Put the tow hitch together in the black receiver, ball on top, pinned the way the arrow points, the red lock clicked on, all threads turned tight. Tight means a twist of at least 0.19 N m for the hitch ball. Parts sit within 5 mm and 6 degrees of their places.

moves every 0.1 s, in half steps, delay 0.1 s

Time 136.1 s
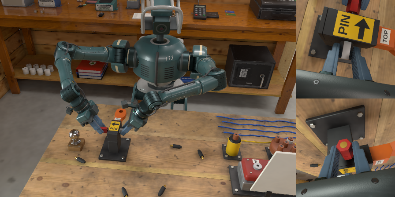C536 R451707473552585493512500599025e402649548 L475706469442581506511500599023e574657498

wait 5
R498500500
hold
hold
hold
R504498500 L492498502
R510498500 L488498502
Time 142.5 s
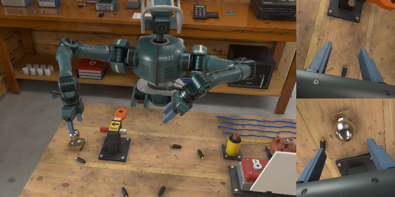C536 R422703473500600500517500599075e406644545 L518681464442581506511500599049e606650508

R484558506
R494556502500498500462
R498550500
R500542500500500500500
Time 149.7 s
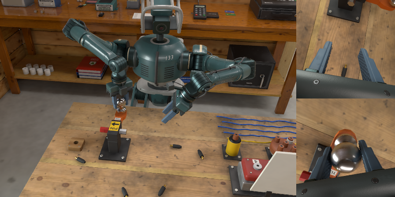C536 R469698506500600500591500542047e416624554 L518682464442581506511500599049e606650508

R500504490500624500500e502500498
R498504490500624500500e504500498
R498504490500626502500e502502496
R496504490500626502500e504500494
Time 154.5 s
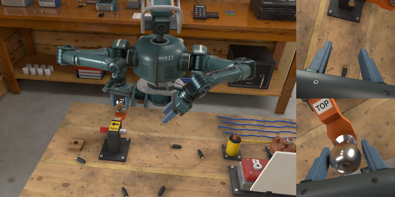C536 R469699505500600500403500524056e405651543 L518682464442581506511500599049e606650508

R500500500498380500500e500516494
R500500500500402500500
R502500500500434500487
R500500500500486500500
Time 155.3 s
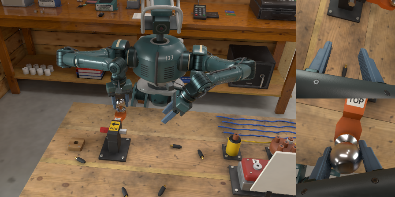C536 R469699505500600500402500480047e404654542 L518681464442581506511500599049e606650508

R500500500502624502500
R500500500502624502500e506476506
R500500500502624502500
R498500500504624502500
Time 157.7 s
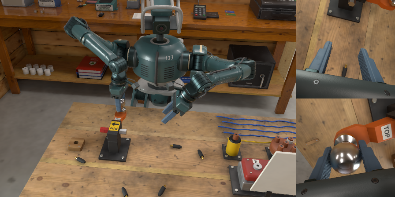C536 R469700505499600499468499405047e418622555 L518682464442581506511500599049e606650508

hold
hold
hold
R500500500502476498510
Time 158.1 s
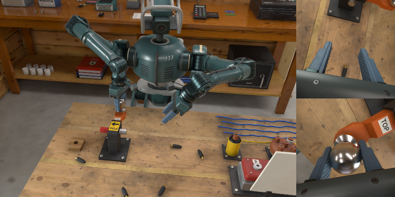C536 R469700505499600499458498409047e419621556 L518682464442581506511500599049e606650508

R500500500502450498509
R500500500502416500500
R500500500500390500500
R500500500500378500500
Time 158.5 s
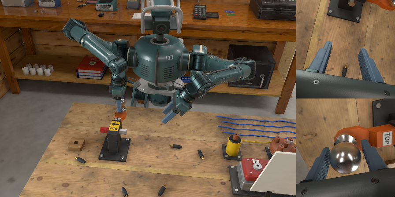C536 R469700505500600499501499400056e416624554 L518682464442581506511500599049e606650508

R500500500500376500500e480530486
R500500500500376500500
R500500500498376500500
R500500500498378500500
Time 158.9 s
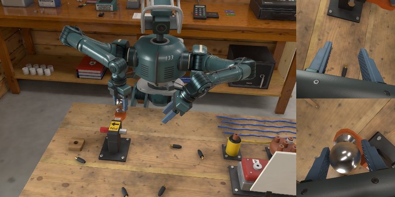C536 R469700505500600500578500438056e411631551 L518681464442581506511500599049e606650508

R500500500500376500500e488526490
R500500500500376500500
R500500500498376500500
R500500500498376498500e490526490
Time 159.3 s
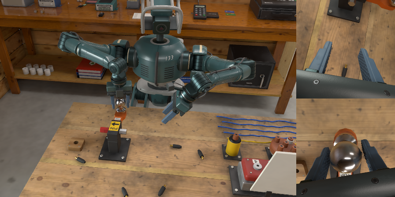C536 R469700505500600500598500522056e408637548 L518682464442581506511500599049e606650508

R500500500500376500500
R500500500500376500500
R500500500498376500500e494522492
R498500500498376500500
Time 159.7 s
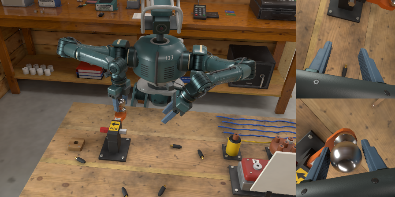C536 R469700505500600500544500590056e406643546 L518682464442581506511500599049e606650508

R500500500500376500500
R500502500500376500500e496520492
R500500500498376500500
R500498502498376500500
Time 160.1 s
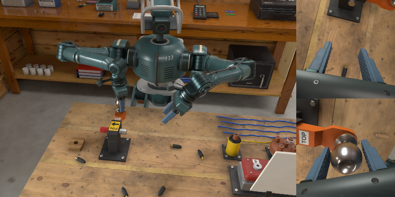C536 R469700505500600500458500591056e405647544 L518682464442581506511500599049e606650508

R500500500500376500500e496520492
R500502500500376500500
R500500500500376500500
R500500500500376500500e498516494
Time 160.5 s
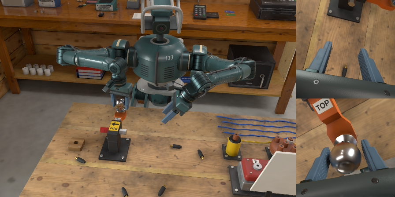C536 R469700505500600500403500524056e405652543 L518681464442581506511500599049e606650508

R500500498498380500500
R500500500498402500500
R500502500500434500487
R500500500500486500500
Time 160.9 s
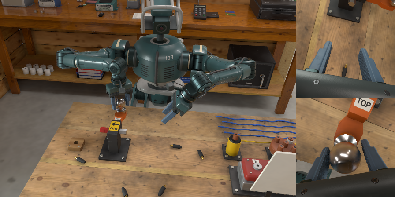C536 R469700505500600500413500450056e404655542 L518682464442581506511500599049e606650508

R500500500500536500500e500490504
R500500500500582500500
R500500500502610500500
R500500500502622500494e504480506
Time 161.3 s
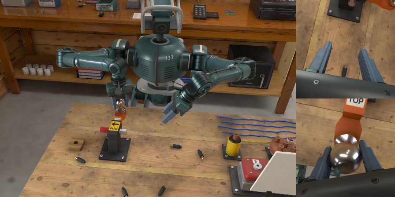C536 R469700505500600500402500481047e404655542 L518682464442581506511500599049e606650508

R500500500502624502500
R500500500502624502500
R498500500504624504500e506476506
R498500500504624502500
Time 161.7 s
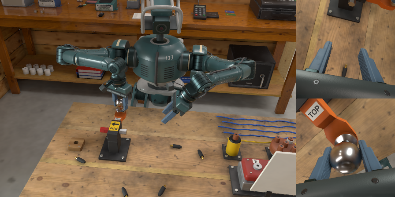C536 R469700505501600499417501555047e404651544 L518682464442581506511500599049e606650508

R500500500504624502500
R500500500504624502500e508474504
R500500500504624502500
R500500500504626500500
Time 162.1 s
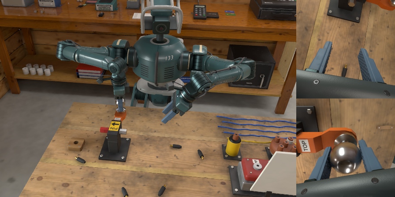C536 R469700505501600499490501599047e405647545 L518681464442581506511500599049e606650508

R500500500504626500500e508476508
R500500500504624498500
R500500500504624498500
R500500498502624498500e510474510
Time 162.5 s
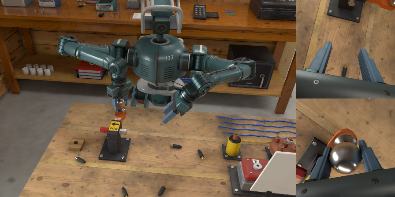C536 R469700505500600499572501570047e407641547 L518682464442581506511500599049e606650508

R500500498502624498500
R500500498502624498500
R500500498502624500500e514470510
R500500498502624500500
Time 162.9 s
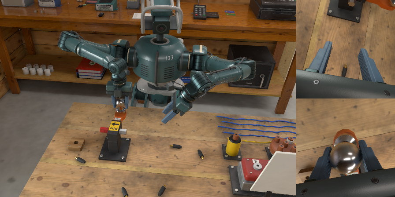C536 R469700506501600500597499477047e409636549 L518681464442581506511500599049e606650508

R500500498502624502500
R500500498502626502500e524464512
R498500498504624502500
R498500500504624502500
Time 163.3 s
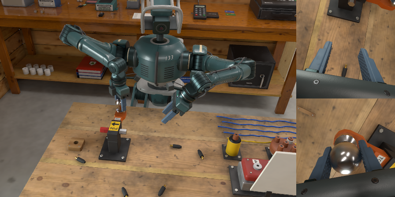C536 R469700505501600498543498410047e412630552 L518682464442581506511500599049e606650508

R500500500504620502500
R500500500504598502500
R500500500504570500500
R500500500504538498500
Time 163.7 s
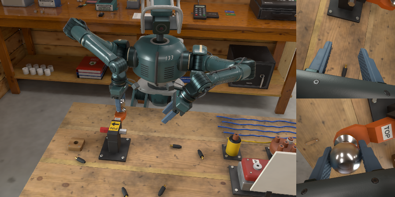C536 R469700505499600499468498405047e417623554 L518681464442581506511500599049e606650508

hold
hold
R500500500502476500510
R500500500502450500509e492512494
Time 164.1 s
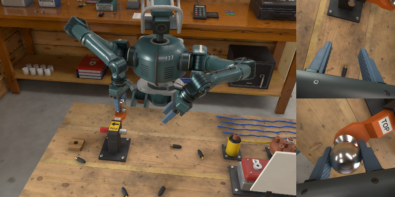C536 R469700505499600499459499409047e418622555 L518681464442581506511500599049e606650508

R500500500502416498500
R500500500502392498500
R500500500500378500500
R500500500498376500500e480530486
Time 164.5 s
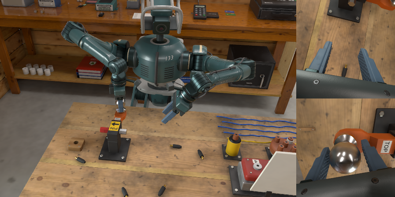C536 R469700505500600500522500403056e414627553 L518682464442581506511500599049e606650508

R500500500498376500500
R500500500500376500500
R500500500500376500500
R500500500498376500500e488526492
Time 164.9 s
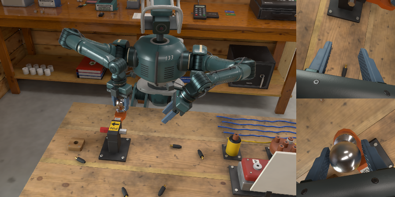C536 R469700505500600500590500457056e410633550 L518682464442581506511500599049e606650508

R500500502498376500500
R500500502500376500500
R500500500500376500500e490524490
R500500498500376498500
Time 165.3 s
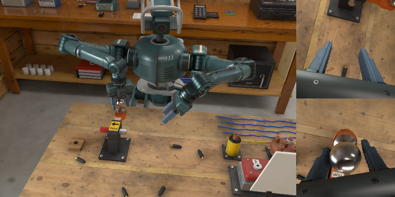C536 R469700505500600500590500543056e408639548 L518682464442581506511500599049e606650508

R500500500498376500500
R500502500498376500500e492522492
R500502500498376500500
R500500500500376500500
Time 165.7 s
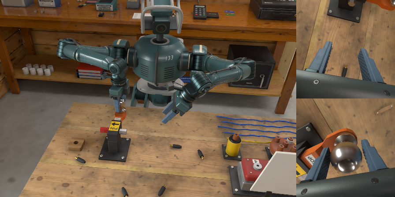C536 R469700505500600500523500597056e406644546 L518681464442581506511500599049e606650508

R498500500500376500500e496522492
R500500500500376500500
R500500500498376500500e498516494
R500500500498376500500
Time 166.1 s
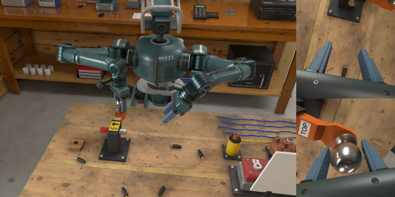C536 R469700505500600500439500579056e405649544 L518682464442581506511500599049e606650508

R500500500500376500500
R500500500500376500500e498518494
R500500500500376500500
R500500500498380500500
